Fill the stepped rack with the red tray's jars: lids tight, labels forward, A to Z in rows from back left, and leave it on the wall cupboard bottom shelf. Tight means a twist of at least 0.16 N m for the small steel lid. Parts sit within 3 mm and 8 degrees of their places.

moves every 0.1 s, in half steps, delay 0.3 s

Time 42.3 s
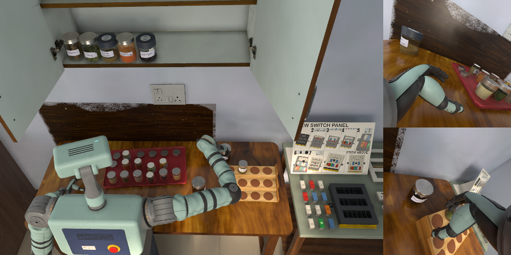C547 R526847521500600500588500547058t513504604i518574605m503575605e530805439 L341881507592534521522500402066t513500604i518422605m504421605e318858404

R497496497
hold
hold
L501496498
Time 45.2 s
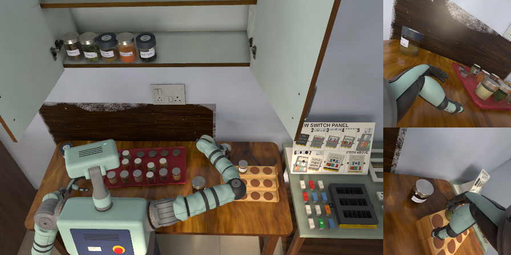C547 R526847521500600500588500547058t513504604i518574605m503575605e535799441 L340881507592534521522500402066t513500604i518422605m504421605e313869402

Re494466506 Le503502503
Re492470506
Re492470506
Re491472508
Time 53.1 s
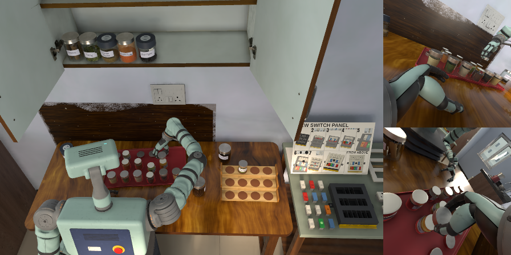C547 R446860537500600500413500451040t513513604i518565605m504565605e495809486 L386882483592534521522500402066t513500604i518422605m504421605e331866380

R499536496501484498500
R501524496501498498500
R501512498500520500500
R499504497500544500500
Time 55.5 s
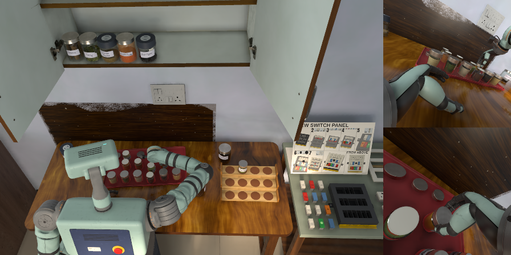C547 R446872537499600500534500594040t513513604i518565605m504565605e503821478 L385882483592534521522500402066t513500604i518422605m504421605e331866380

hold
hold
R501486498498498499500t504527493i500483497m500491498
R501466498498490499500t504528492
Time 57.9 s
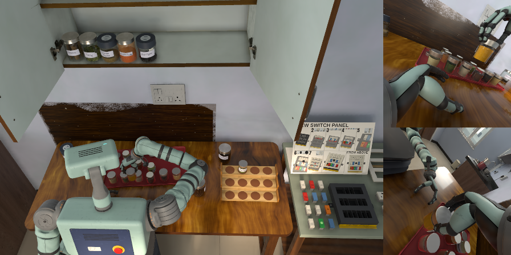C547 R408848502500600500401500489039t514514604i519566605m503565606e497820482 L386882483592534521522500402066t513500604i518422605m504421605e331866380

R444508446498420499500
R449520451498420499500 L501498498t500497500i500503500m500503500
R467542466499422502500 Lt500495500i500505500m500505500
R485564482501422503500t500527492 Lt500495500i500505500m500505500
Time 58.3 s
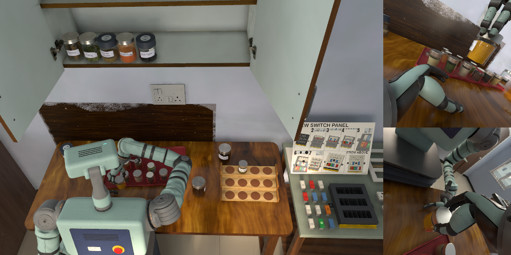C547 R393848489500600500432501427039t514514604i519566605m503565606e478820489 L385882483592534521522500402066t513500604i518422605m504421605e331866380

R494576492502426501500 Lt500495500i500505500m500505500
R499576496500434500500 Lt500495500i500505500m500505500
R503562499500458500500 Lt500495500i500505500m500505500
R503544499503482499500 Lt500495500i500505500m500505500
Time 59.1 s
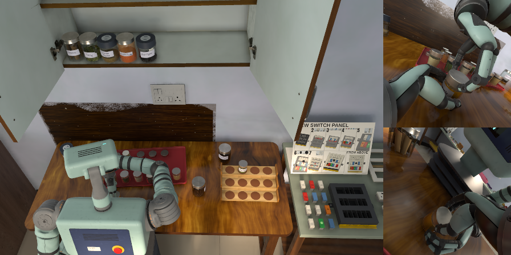C547 R386873482501600499514499401039t512513604i519565605m503565606e449827487 L385882483592534521522500402046t512491604i518433605m504432605e331866380

Lt501482498i500508499m500503499
Lt502472495i500514497m500506498
Lt502471493i500516496m500508497
Lt502471493i499518495m500511497
R500498500500512500500e508514496
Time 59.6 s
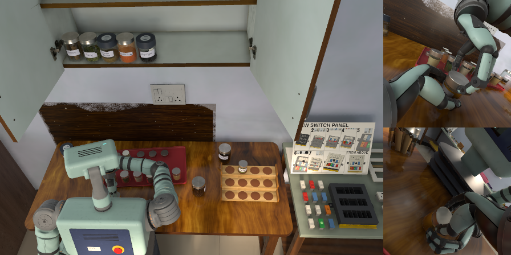C547 R386873482500600500514500401039t512513604i519565605m503565606e449827487 L385882483592534521522500402044t512491605i518436606m504435606e331866380

R501500498500532500500t504528492i498482496
R503500499500554500500
R503500499502572501500
R503500499502582501500
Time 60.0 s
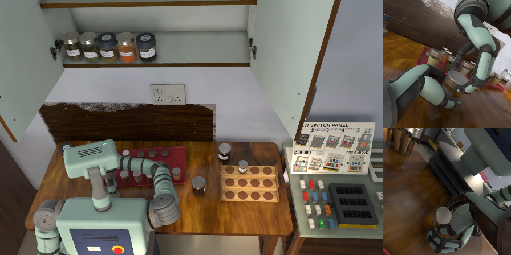C547 R386873482500600500510500400039t512513604i519565605m503565606e450828486 L385882483592534521522500402041t512489604i518436605m503435605e331866380

R503500499500586500500
R503500499500586500500e566538473
R503500499500586500500
R503502499500586500500
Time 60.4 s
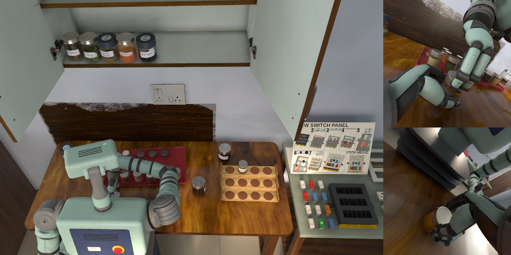C547 R386873482500600500468500405039t513513604i517565605m503565605e462835484 L385882483592534520522500402040t512489605i517436605m503435605e331866380

R503502499502586501500e548532469
R503502499502586501500
R501502498500586500500e525532470
R501502498500588500500
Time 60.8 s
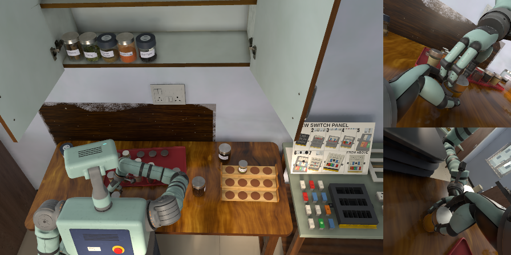C547 R386874482501600500417501445039t513513604i517565605m503565605e474841479 L386882483592534520522500402040t512489605i517436605m503435605e331866380

R502502501502588501500e495538469
R502502501502568501500
R502502501502532501500t508527493
R502502501501510498500
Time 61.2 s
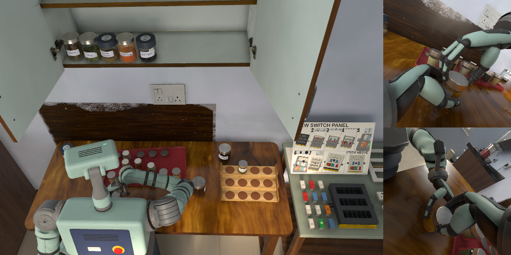C547 R386874482500600499401500515039t511514604i518565605m503565605e480848473 L386882483592534520522500402040t512488604i517436605m503435605e331866380

Rt512527493m500488497
hold
R504500501t513524495i498485497m499489497 Lt502486498i500510499m500506499
R504498501t513521496i498487498m499490498 Lt499500500i499500500m500501500
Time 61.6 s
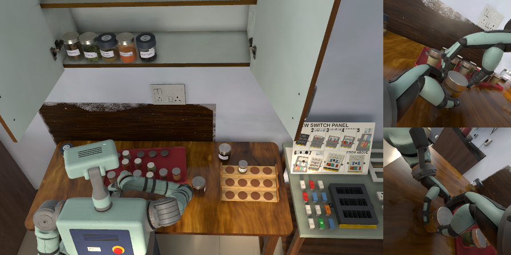C547 R386874482499600500410499543039t507514604i519565605m504566606e478852470 L386882483592534520521499402040t511488604i517435605m503434605e330867381

Rt513519497i498488498m499491498 Lt500501500i500499500m500499500
R502498501t509517497i498489498m500492498 Lt500502500i500499500m500499500
R501490498t504516497i499490498m500494498 Lt500501500i500498500m500498500
R501474498t500515497m501495499 Lt501502500i500497500m500497500
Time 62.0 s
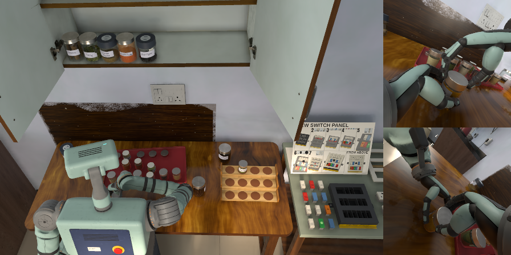C547 R386874482500600500410500543039t512514604i519565605m503566606e478852470 L386882483592534519521499402042t511488604i518434606m503433606e330867381

R501446498500504500500t497515497i499491498m501496499 Lt501507500i500492500m500492500
R499416497500506500500t496514498 Lt501511500i500489500m500489500
R499392497500508500500i500491499 Lt501508500i500492500m500492499
R499374497500510500500t497513498 Lt501503500
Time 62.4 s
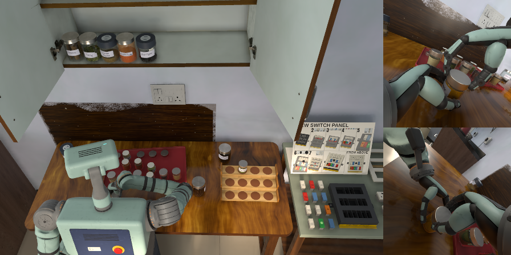C547 R387871483500600500410500545039t520513604i517565605m502564605e477851471 L385882483592534520522500402047t511492604i517432606m503432606e331866380

R513374506500510500500i500492499
R536386518500510500500e518404540
R567416535500512500500e554438514
R597458551500512500500e589482485
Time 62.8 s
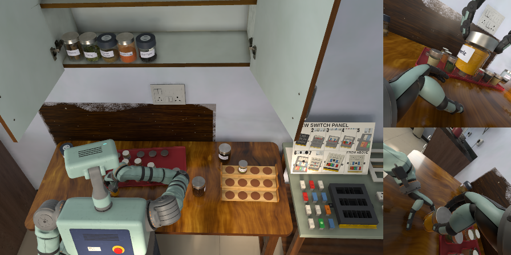C547 R386849482500600500413500550040t516512604i517565605m503565605e473836483 L385882483592534521522500402066t512501604i518422606m503422605e331866380

R615488561498512499500e605510463
R620498565499512497500e603516450
R618498564501512498500e592514444
R616498564501512498500t498513498e582512443
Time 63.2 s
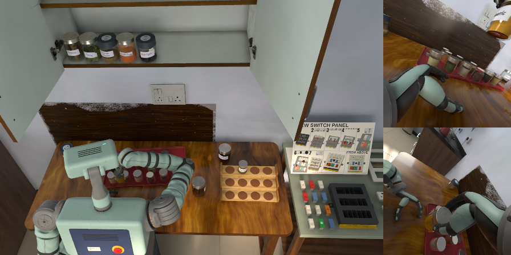C547 R400832490499600500418499557040t515513604i517566605m503565605e484823486 L385882483592534521522500402066t513500604i518422606m503422605e331866380

R617498560501512498500e574510442
R624498551501512498500e569508438
R628498540501512498500e564504435
R631498531501512498500e560502433
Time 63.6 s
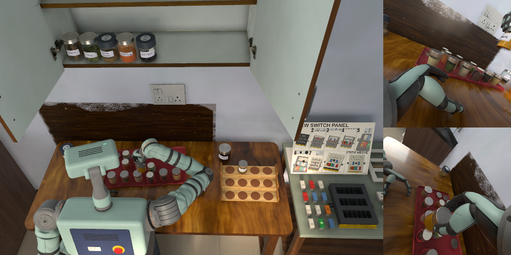C547 R423832503499600500423500563040t515513604i517565605m503565605e505826475 L386882483592534521522500402066t513500604i518422606m503422605e331866380

R633498525501512498500e551500435
R631498524501512498500e541500440
R632498522501512498500e535496446
R634498517501512498500e528496452
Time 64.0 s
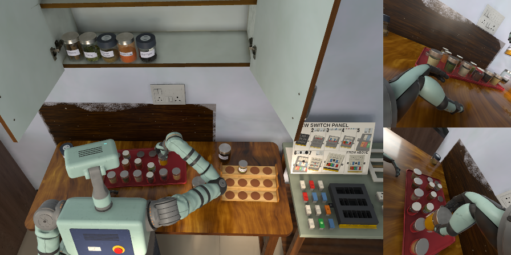C547 R454832514499600500429500571040t513513604i517565605m503565605e519827460 L386882483592534521522500402066t513500604i518422606m503422605e331866380

R633498506499512497500e526496454
R633498491499512496500e525494449
R633498481501514496500e523494449
R632496476501514498500e520492452
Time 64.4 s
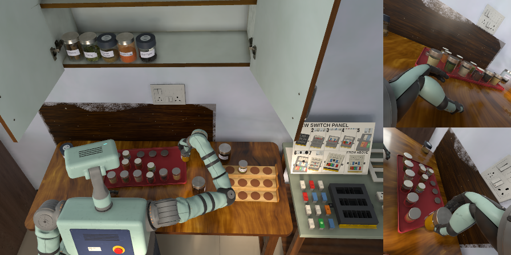C547 R479832519499600500435499576040t513513604i517565605m503565605e527827448 L386882483592534521522500402066t513500604i518422606m503422605e331866380

R631496474499512497500e514490463
R631498474499512497500
R628498469499512497500
R626498457499512496500
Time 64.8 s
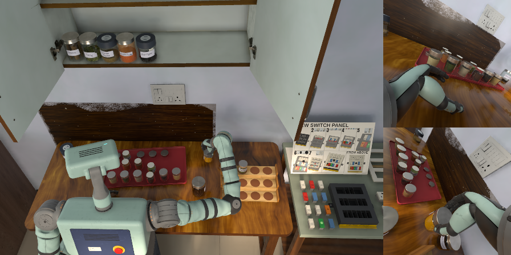C547 R512832516499600500443499582040t513513604i517565605m503565605e532826437 L386882483592534521522500402066t513500604i518422606m503422605e331866380

R621496445501512496500e509490473
R620496436501512498500e508488477
R617496433499512497500e510478482
R615496433497512497500e509470490
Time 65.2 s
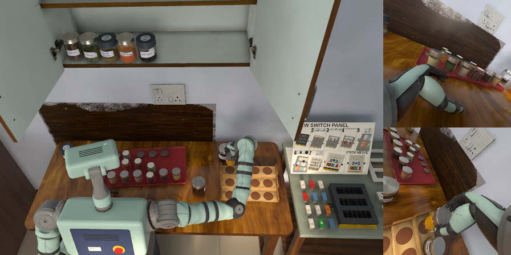C547 R537832511499600500450499586040t513513604i517565605m503565605e535822430 L386882483592534521522500402066t513500604i518422606m503422605e331866380

R614500434499512497500
R616502435499512496500
R594530445499512496500
R556572464499512497500
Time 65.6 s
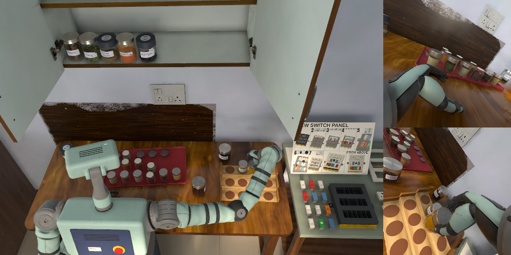C547 R564832497499600501457499590040t513513604i517565605m503565605e537818426 L386882483592534521522500402066t513500604i518422606m503422605e331866380

R527588483497510497500
R509574492497508495500
R499546496
R497516495
